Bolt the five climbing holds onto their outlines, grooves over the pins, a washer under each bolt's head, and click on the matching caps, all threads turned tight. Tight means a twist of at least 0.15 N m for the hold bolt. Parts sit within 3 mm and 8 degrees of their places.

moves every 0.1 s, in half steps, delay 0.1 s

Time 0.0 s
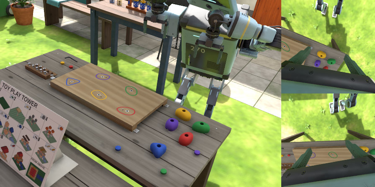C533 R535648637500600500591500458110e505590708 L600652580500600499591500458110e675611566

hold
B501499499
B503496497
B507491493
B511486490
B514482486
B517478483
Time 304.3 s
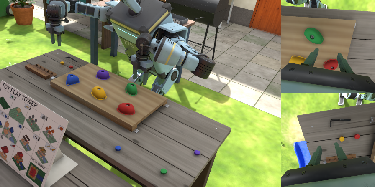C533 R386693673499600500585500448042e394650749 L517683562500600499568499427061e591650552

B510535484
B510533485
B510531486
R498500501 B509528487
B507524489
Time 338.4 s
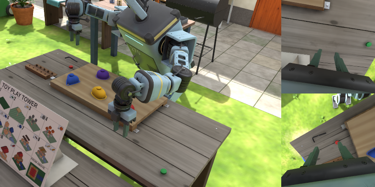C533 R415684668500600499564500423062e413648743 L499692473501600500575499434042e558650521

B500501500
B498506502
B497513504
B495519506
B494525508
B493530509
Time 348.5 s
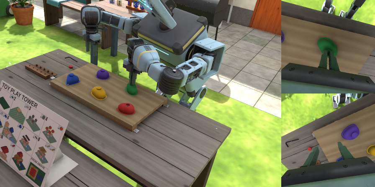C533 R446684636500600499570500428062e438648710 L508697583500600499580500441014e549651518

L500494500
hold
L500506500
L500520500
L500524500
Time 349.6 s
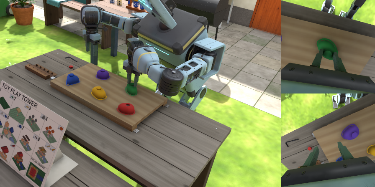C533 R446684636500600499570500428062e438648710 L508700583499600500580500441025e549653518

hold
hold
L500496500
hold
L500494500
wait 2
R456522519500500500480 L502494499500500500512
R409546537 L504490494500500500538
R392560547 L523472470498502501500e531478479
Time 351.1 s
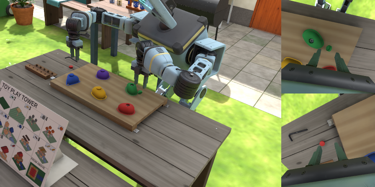C533 R416704649500600500570499428042e444654721 L522691564499600500577500437060e576649504

R480538508 L580484398499508498500
R493526503 L580484398500508500500
L580484398499508498500
R500504500 L579484399499508498500e634500512
L573484405499508498500e619498520
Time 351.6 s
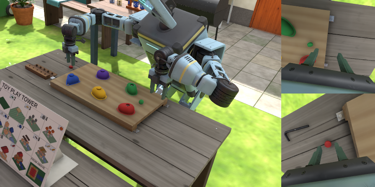C533 R412712650500600499570500428042e444655721 L544687536500600500572500431062e614650502

L565486414500508500500e600498525
L554490430e576500524
L543490445497504499500e555498519
L529494463
L517496476
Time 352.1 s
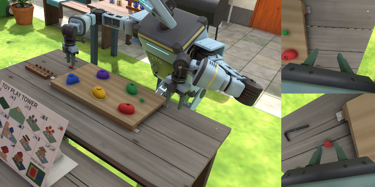C533 R412712650500600499570500428042e444655721 L559683517500600499569500427062e633650507

hold
L501500497500500500500
hold
hold
L500500500
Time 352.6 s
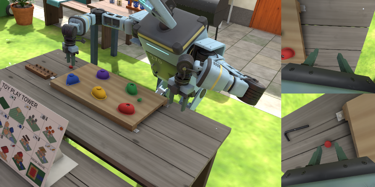C533 R412712650500600499570500428042e444655721 L560683515500600499568500427062e634650508

hold
hold
hold
R500514500
R498526501
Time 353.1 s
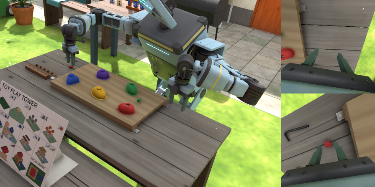C533 R412712650500600499570500428042e444655721 L560683515500600499568499427062e634650508

R498530501
R500522500
R500512500
R500504500500500500473
hold
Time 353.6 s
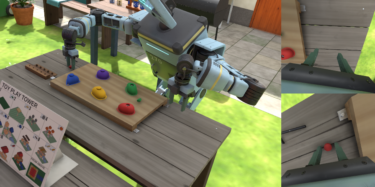C533 R411718650500600499570500428042e444656720 L560683515500600499568499427062e634650508

hold
hold
R500490500
R503448497
R508404488
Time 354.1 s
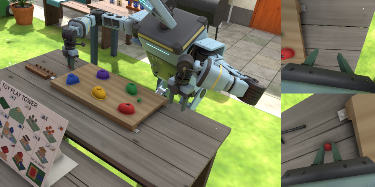C533 R412716650500600500570500428023e444655720 L560683515500600499568499427062e634650508

R529394463e484476476
R552412435
R566436416
R572458410
R576478404
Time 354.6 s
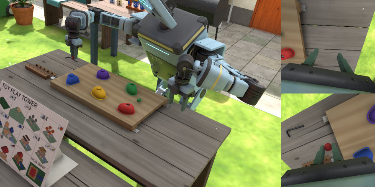C533 R421694638499600499570500428023e439651712 L560683515500600499569499427062e634650508

R579492400
R582500397e475490396
R582502397500500500500
R582500397
R580500398
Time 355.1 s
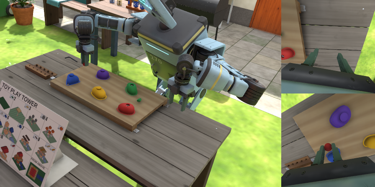C533 R444692609500600500570500428023e431649680 L560683515500600499569499427062e634650508

R580500398e507492379
R580502398e516492380
R582500397e525490383
R583500399e537492380
R581498400e546490386
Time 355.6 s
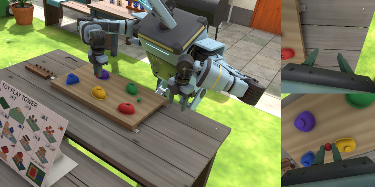C533 R466691581500600500570500428023e436647647 L560683515500600499569499427062e634649508

R580502398
R580500398
R580500398
R580500398
R579500400e587490415
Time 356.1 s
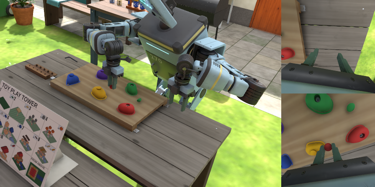C533 R486692556501600500570500428023e449647623 L560683515500600499568499427062e634650508

R569500413e587486425
R556498429
R538498449
R523500470
R508500486
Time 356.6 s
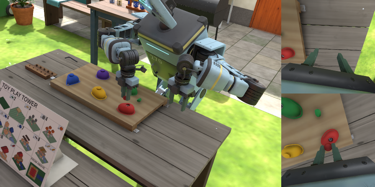C533 R503692534501600500570500428023e472645604 L560683515500600499569499427062e634650508

hold
hold
hold
R500500500
hold
R503512503
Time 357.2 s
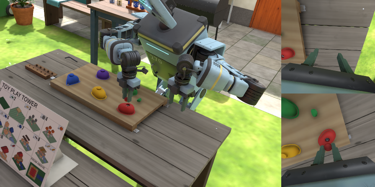C533 R504692533501600500570499428023e473645604 L560683515500600499568499427062e634650508

R511536511
R511546513
R507536508
R501518502
R500508500
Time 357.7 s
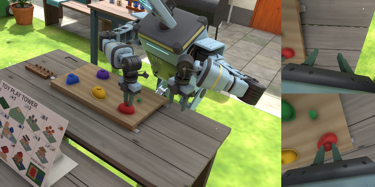C533 R506700535501600500570499428023e471650604 L560683515500600499569499427062e634650508

hold
hold
R500502500500500500510
hold
hold
hold
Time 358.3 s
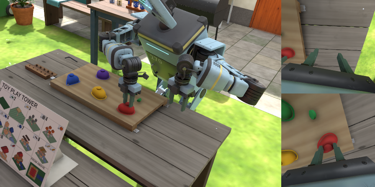C533 R506700535501600500570499428033e471650604 L560683515500600499569499427062e634650508

R500492500
R500478500
R502474499500500500475
hold
hold
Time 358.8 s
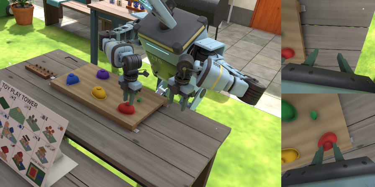C533 R506696535501600500570499428016e471648604 L560683515500600499569499427062e634650508

hold
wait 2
R500506500
R500516500
R500524500
R500530500
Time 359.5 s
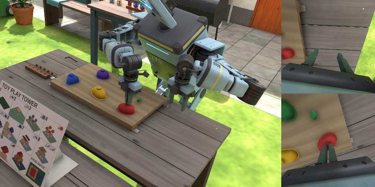C533 R506698535501600499570499428007e471649604 L560683515500600499568499427062e634650508

R500534500
hold
R500524500e497504503
R500502500
R500492500501500497526
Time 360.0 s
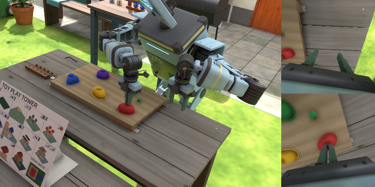C533 R506698535500600499570499428007e471648604 L560683515500600499568499427062e634650508

R500490500
hold
R500498500
hold
hold
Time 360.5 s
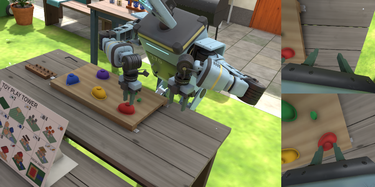C533 R506697535501600500570499428033e471648604 L560683515500600499569499427062e634650508

R500508500
R500520500
R500524500
hold
hold
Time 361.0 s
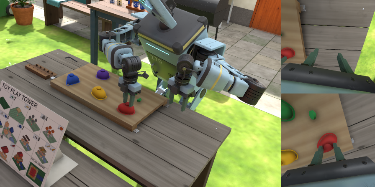C533 R506700535501600500570499428033e471650604 L560683515500600499568499427062e634650508

hold
R500500500500500500482
hold
hold
hold
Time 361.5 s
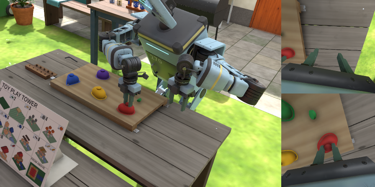C533 R506700536501600500570499428023e471650604 L560683515500600499568499427062e634650508

hold
R502496499
R501494497
hold
hold
R499496498
R500500500498500501512
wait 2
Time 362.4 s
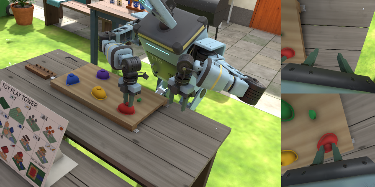C533 R506700535501600499570499428036e471650605 L560683515500600499569499427062e634650508

hold
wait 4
R500496500500496500504
R504476509494480496500
R508458520488462492500
R509466533480440488500e441496542
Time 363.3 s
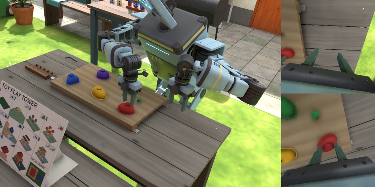C533 R507695537504600495579494439039e467648607 L560683515500600499568500427062e634650508

R513486540475424484500e432516552
R515500544472418483500e434532556
R516504545471418486500
R516508545466418490500
R516510545460420492500
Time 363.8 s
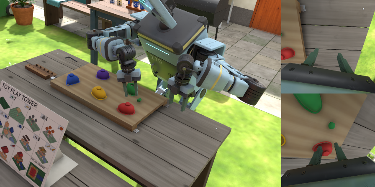C533 R510694549526594478596476512039e451656622 L560683515500600499569500427062e634650508

R516514545457422495500
R515514544454426498500
R513512540455434500500e471544558
R511510534462446502500e475532553
R508508525473462502500
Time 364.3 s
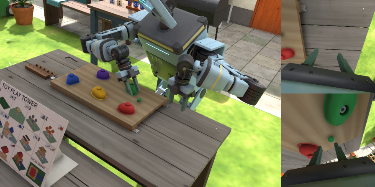C533 R514697560544583465572491569039e443667635 L560683515500600499568500427062e634650508

R506506515483478500500
R502502506493490498500
hold
R499500498500500500500
hold
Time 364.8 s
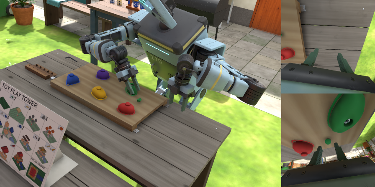C533 R515698562549579463561500579039e441671641 L560683515500600499569499427062e634650508

R504504499
R513522490
R525542482
R527544481
R520534486
R510518492
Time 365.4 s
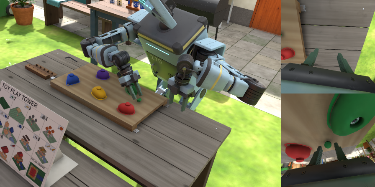C533 R519704559549579463561500579039e443675637 L560683515500600499569499427062e634650508

R503506497500500500475
hold
hold
hold
R500496500
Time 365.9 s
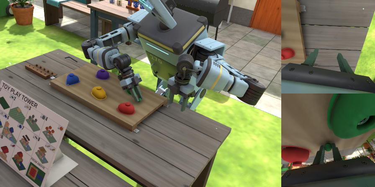C533 R520707558549579463561500579024e444677636 L560683515500600499568499427062e634650508

R498482501502500506500
R497468503509500512500
R491462505518500523500
R486464508526500535500
R485464512531500542500e531404436
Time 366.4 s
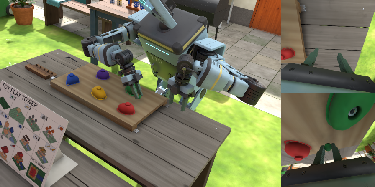C533 R519700559539587471561500579023e447665628 L560683515500600499569499427062e634650508

R485464521533500545500
R480470547533500545500
R479478573532500543500
R479484583530500538500
R481488578526500533500e511444496
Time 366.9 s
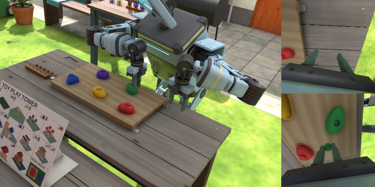C533 R514693571501600499561501580023e454645619 L560683515500600499568499427062e634650508

R486492559519500522500e511446500
R493494537512500515500e507460502
R496498519e504482500
Re499494503
hold
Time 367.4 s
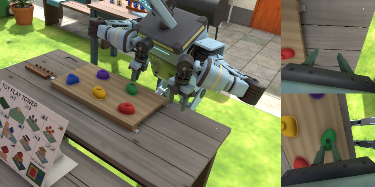C533 R512691582485598511560500580023e455636619 L560683515500600499568499427062e634650508

hold
R491524505
R484546513
R487546511
R497528503
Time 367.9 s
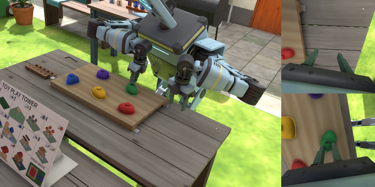C533 R509697584486598511560500580023e453641620 L560683515500600499568499427062e634650508

R500512500
R500506500
hold
hold
R500502500500500500510
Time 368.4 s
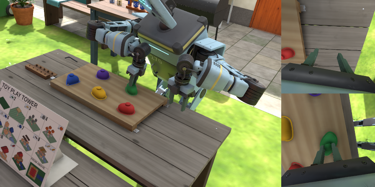C533 R509700584486598511560500580023e453641620 L560683515500600499569499427062e634650508

hold
R500502500
hold
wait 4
R500498500499500496500
R500486500487500484500
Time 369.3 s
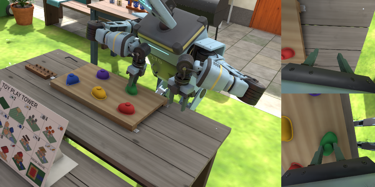C533 R509700584486599511560500580033e452642621 L560683515500600499568499427062e634650508

R500474500478500470475
R498480501482500477500
hold
R502500499499500498500
hold
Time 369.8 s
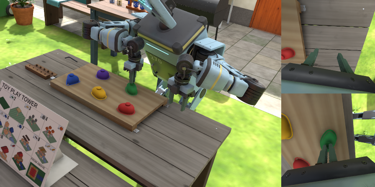C533 R509696584501600499560500580007e446644629 L560683515500600499569499427062e634650508

hold
R500502500
R500512500
R500522500
R500526500
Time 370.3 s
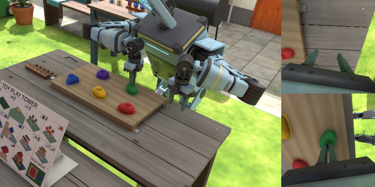C533 R509698584501600499560500580007e446645629 L560683515500600499569499427062e634650508

R500532500
R500534500
R500530500
R500514500
R500494500502500499526e502492499
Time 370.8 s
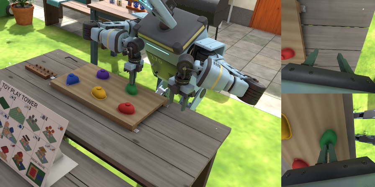C533 R509698584501600499560500580007e446645628 L560683515500600499568499427062e634650508

R500490500e499490503
Re499492503
hold
hold
hold
R500502500
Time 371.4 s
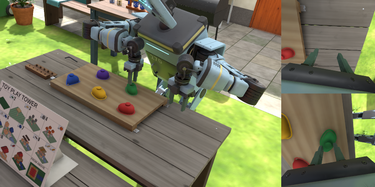C533 R509696584501600499560500580033e446644629 L560683515500600499568499427062e634650508

R500514500
R500524500
R500518500
R500506500500500500482
hold
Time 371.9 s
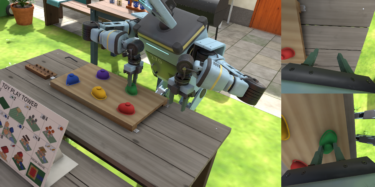C533 R509700584501600499561500580031e446646629 L560683515500600499569499427062e634650508

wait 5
R500498500
R500496500
R500494500
hold
hold
R500498500
R500500500500500500512
hold
hold
